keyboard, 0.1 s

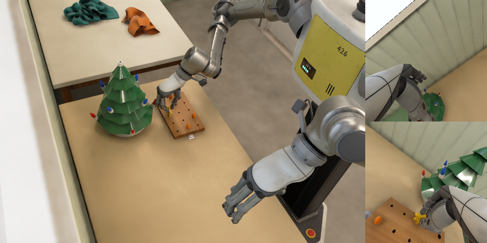R 1 989 953, 0 100 0, -92 0 -38, 8, tips 16 37 134, 26 61 135, 7 62 135, -11 43 71. L 184 617 350, 0 100 0, 91 0 41, 104, tips 9 10 133, 25 -112 135, 6 -113 135, -11 -113 131. Base. Camera 1059, 4 75 66, 100 -6 0

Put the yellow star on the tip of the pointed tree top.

R> f2 x7 index 0 -1 0 middle 0 -2 0
